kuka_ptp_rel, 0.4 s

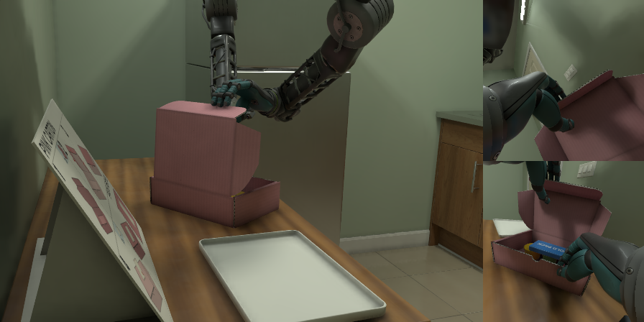R joints -29 45 -57 88 29 28 3, 64 -115 60, 3 52 -85, 80 50 34, 0, tips 17 41 124, 23 54 125, 6 52 126, -12 50 122. L joints -31 -4 -68 63 62 116 -60, 92 9 219, 74 45 -50, -43 -26 -87, 49, tips 15 -15 124, 21 -80 126, 4 -78 125, -12 -80 121. Torso joints 636. Base. Camera 457 1029 365, -36 -90 -23, -93 37 2

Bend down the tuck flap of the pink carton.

R: PTP_REL {A1 0.07, A2 -0.08, A3 -0.05, A4 -0.12, A5 -0.03, A6 0.03, A7 0.04}
R: GRIP(10.0)
R: SET_thumb({thumb_x -0.8, thumb_y -29.9, thumb_z 9.7})
R: SET_index({index_x 2.8, index_y 21.3, index_z 5.2})
R: SET_middle({middle_x 1.8, middle_y 17.2, middle_z 3.3})
R: SET_ring({ring_x -0.4, ring_y 15.9, ring_z 1.5})
L: PTP_REL {A1 -7.60, A2 10.46, A3 -2.84, A4 18.76, A5 -0.54, A6 -8.71, A7 -3.16}
L: GRIP(50.3)
L: SET_middle({middle_x 0.0, middle_y -1.0, middle_z 0.1})
